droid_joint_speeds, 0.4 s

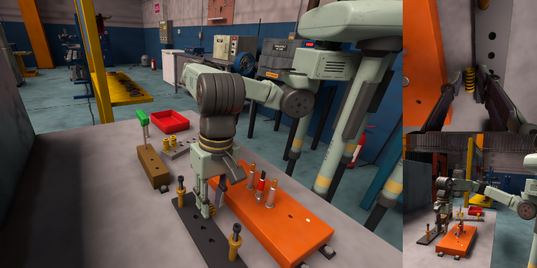R joints -4 103 -83 102 -76 93 -16, 499 414 32, 0 1 -100, 84 55 0, 29. Torso joints 602. Base. Camera 497 738 364, 8 -89 -45, -99 -10 3

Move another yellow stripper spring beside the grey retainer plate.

[0.01, 0.00, 0.00, 0.02, 0.00, 0.00, 0.01, 0.88, 0.000, 0.000, 0.000, 0.000]
